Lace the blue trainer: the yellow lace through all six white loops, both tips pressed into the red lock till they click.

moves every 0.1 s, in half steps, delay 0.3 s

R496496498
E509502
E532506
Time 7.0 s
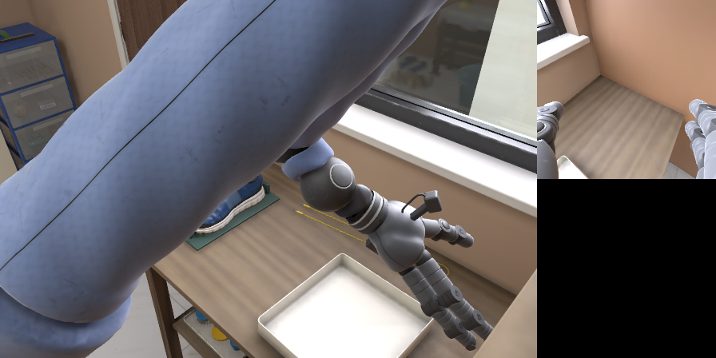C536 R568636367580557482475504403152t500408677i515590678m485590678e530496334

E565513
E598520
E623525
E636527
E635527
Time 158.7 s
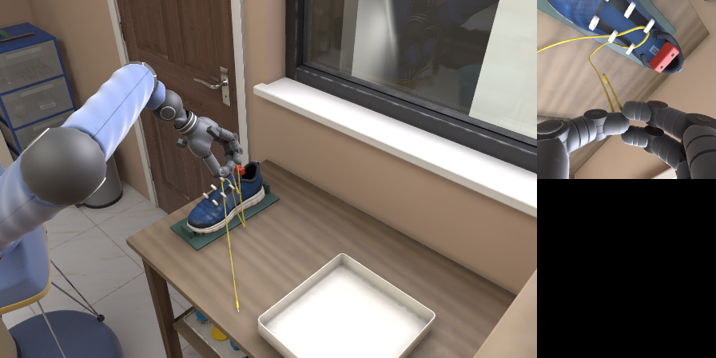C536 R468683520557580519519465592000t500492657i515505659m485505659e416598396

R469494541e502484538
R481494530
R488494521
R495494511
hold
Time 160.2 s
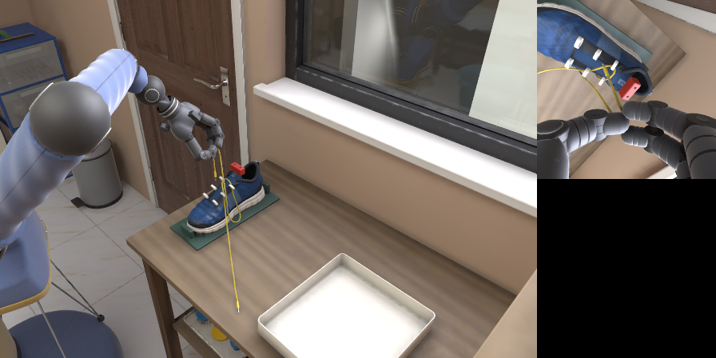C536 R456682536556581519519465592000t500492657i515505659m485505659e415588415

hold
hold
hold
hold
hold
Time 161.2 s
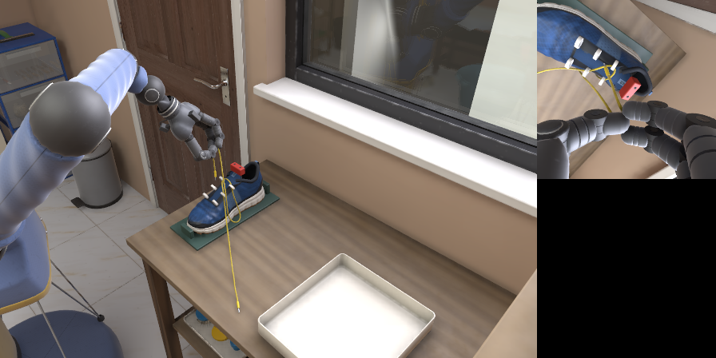C536 R456682536556581519519465592000t500492657i515505659m485505659e415588415

hold
hold
hold
hold
hold
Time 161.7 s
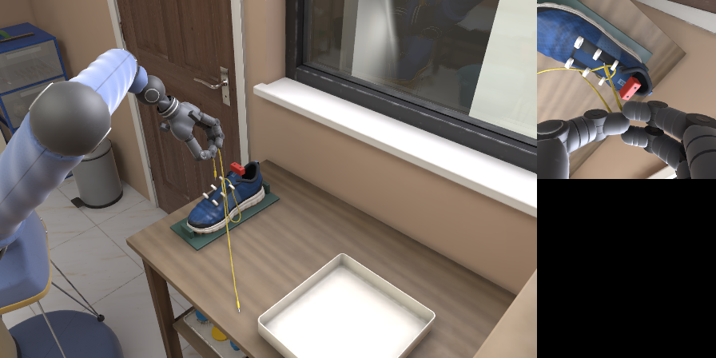C536 R456682536556581519519465592000t500492657i515505659m485505659e415588415

hold
hold
hold
hold
hold
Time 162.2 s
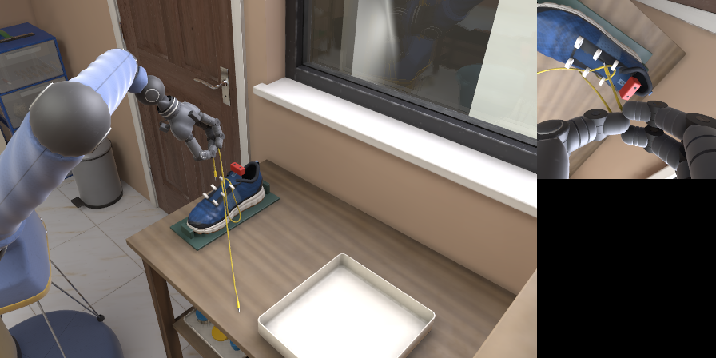C536 R456682536556581519519465592000t500492657i515505659m485505659e415588415

hold
hold
hold
hold
hold
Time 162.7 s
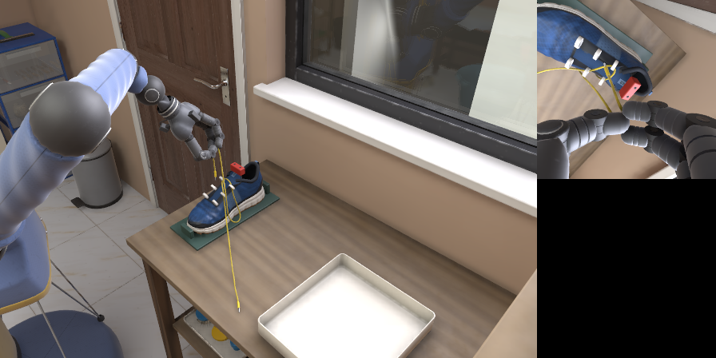C536 R456682536556581519519465592000t500492657i515505659m485505659e415588415

hold
hold
hold
hold
hold
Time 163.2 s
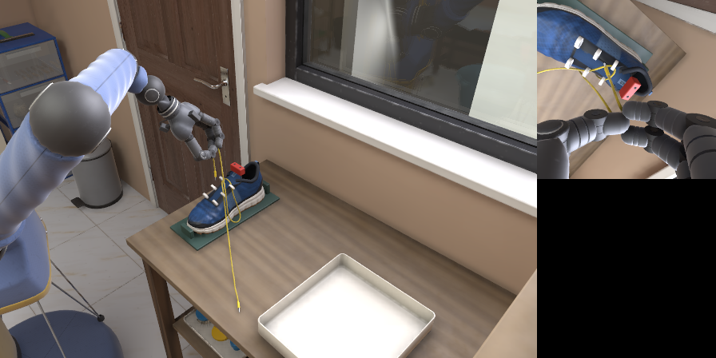C536 R456682536556581519519465592000t500492657i515505659m485505659e415588415

hold
hold
hold
hold
hold
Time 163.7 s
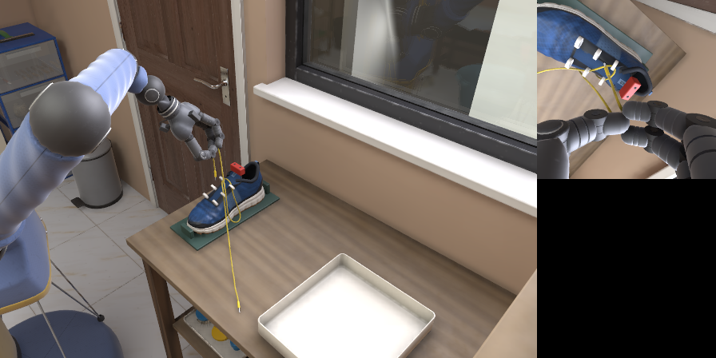C536 R456682536556581519519465592000t500492657i515505659m485505659e415588415

hold
hold
hold
hold
hold
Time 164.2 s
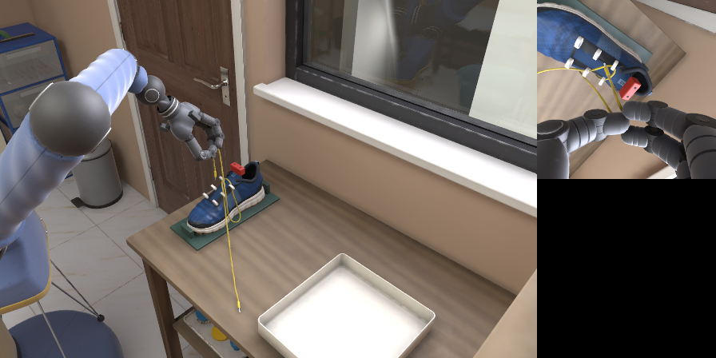C536 R456682536556581519519465592000t500492657i515505659m485505659e415588415

hold
hold
hold
hold
hold
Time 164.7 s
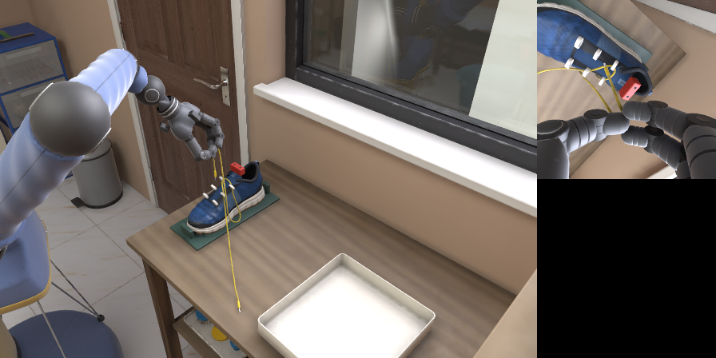C536 R456682536556581519519465592000t500492657i515505659m485505659e415588415

hold
hold
hold
hold
hold
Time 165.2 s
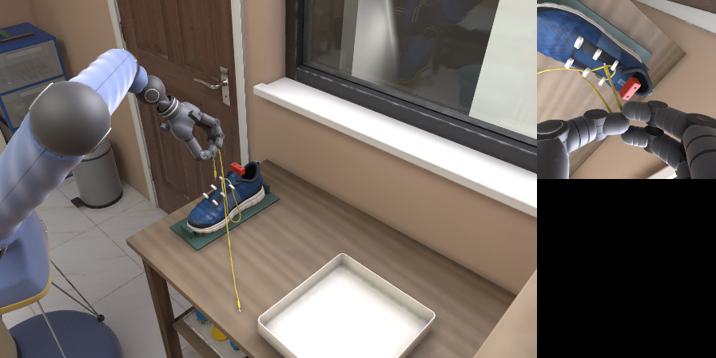C536 R456682536556581519519465592000t500492657i515505659m485505659e415588415

hold
hold
hold
hold
hold
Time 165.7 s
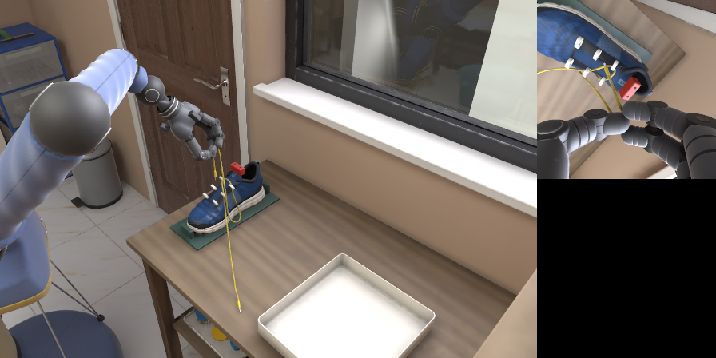C536 R456682536556581519519465592000t500492657i515505659m485505659e415588415

hold
hold
hold
hold
hold
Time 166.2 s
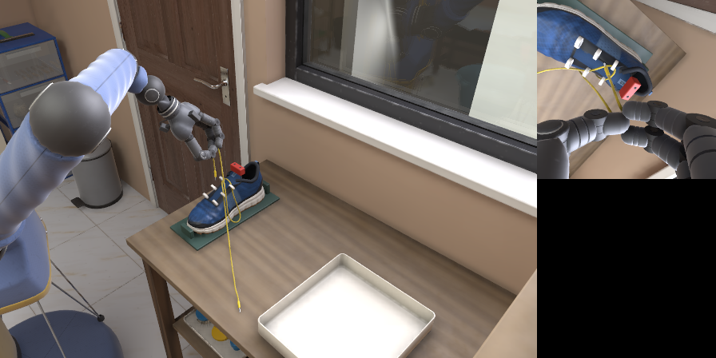C536 R456682536556581519519465592000t500492657i515505659m485505659e415588415

hold
hold
hold
hold
hold
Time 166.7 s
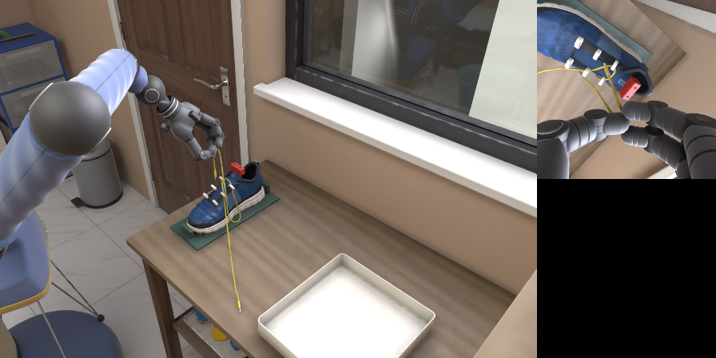C536 R456682536556581519519465592000t500492657i515505659m485505659e415588415

hold
hold
hold
hold
hold
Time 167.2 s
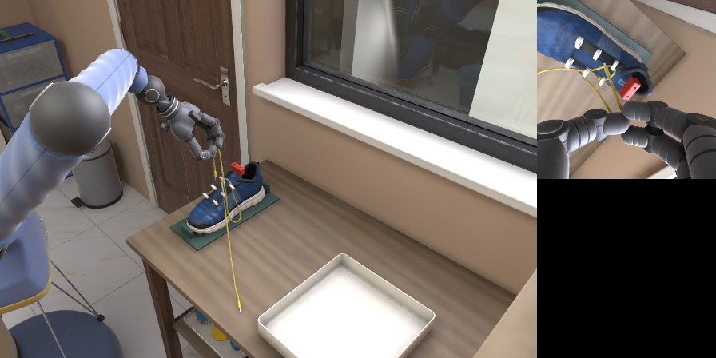C536 R456682536556581519519465592000t500492657i515505659m485505659e415588415

hold
hold
hold
hold
hold
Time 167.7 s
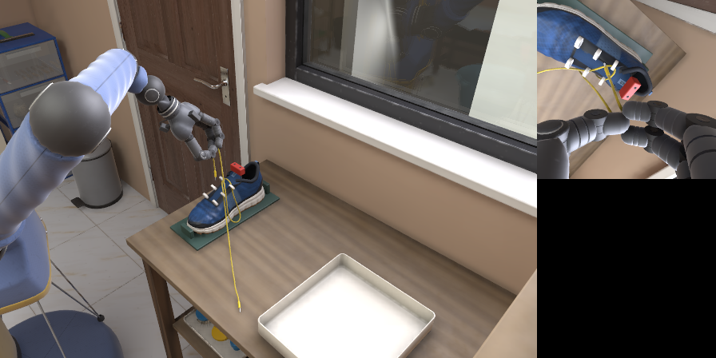C536 R456682536556581519519465592000t500492657i515505659m485505659e415588415

hold
hold
hold
hold
hold
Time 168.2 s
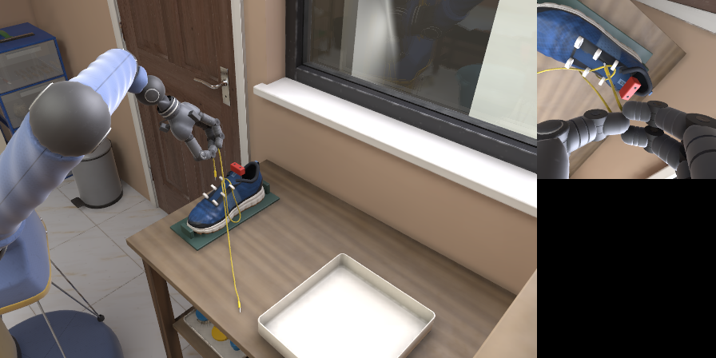C536 R456682536556581519519465592000t500492657i515505659m485505659e415588415

hold
hold
hold
hold
hold
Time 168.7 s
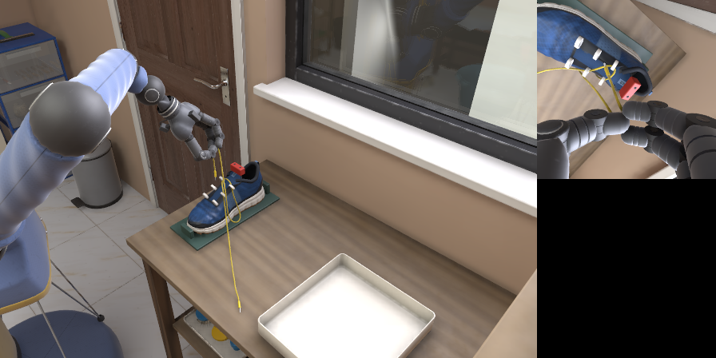C536 R456682536556581519519465592000t500492657i515505659m485505659e415588415

hold
hold
R496502500
R496508500
R496512500
